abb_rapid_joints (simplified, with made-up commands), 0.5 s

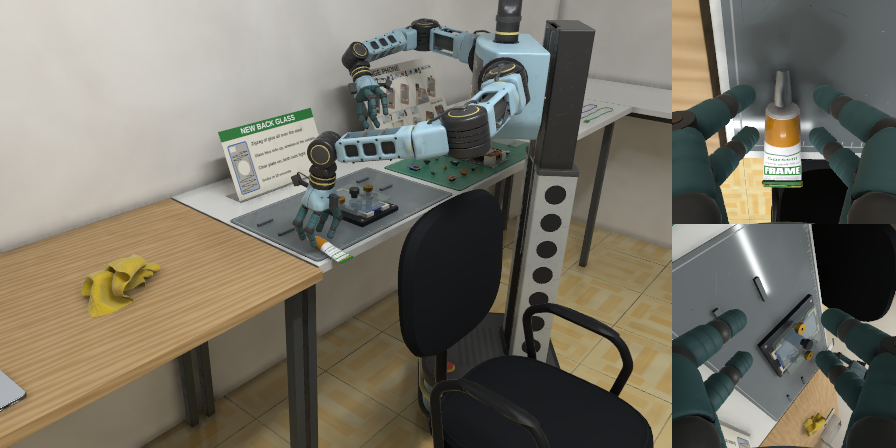R joints 99 53 -103 104 139 -70 -81, 396 -85 181, -34 62 -70, -37 60 71, 52, tips 18 -34 131, 19 34 131, -19 34 131, -19 -34 131. L joints 72 72 -84 86 -92 71 -112, 502 423 35, 12 -9 -99, -58 -82 0, 40, tips 18 28 131, 19 -28 131, -19 -28 131, -19 28 131. Torso joints 664. Base. Camera 301 1733 685, 11 -90 -43, -99 -12 0
T_ROB_R: MoveAbsJ [99.0,53.0,-103.2,104.4,138.6,-69.6,-81.4], v10, fine, tool0;
T_ROB_R: g_MoveTo 51.9;
T_ROB_R: Set_thumb [18.4,-34.0,130.8];
T_ROB_R: Set_index [18.6,34.1,130.8];
T_ROB_R: Set_middle [-18.6,33.5,131.1];
T_ROB_R: Set_ring [-18.6,-33.6,131.0];
T_ROB_L: MoveAbsJ [72.0,71.8,-83.9,85.9,-91.6,70.6,-111.9], v10, fine, tool0;
T_ROB_L: g_MoveTo 39.7;
T_ROB_L: Set_thumb [18.4,28.1,130.6];
T_ROB_L: Set_index [18.6,-27.8,131.0];
T_ROB_L: Set_middle [-18.6,-27.9,131.2];
T_ROB_L: Set_ring [-18.6,28.4,130.8];
Set_torso [664.0];
Set_base [0.0,0.0,0.0];

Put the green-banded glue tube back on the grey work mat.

T_ROB_R: g_MoveTo 52.2;
T_ROB_R: Set_thumb [18.4,-34.2,130.8];
T_ROB_R: Set_index [18.6,34.5,130.8];
T_ROB_R: Set_middle [-18.6,33.9,131.2];
T_ROB_R: Set_ring [-18.6,-34.0,131.0];
T_ROB_L: MoveAbsJ [78.0,79.7,-78.9,96.4,-89.3,81.4,-109.5], v150, fine, tool0;
T_ROB_L: g_MoveTo 51.3;
T_ROB_L: Set_thumb [18.4,34.3,130.6];
T_ROB_L: Set_index [18.6,-33.6,130.9];
T_ROB_L: Set_middle [-18.6,-34.3,131.2];
T_ROB_L: Set_ring [-18.6,34.4,130.8];
Set_base [0.1,0.1,0.0];
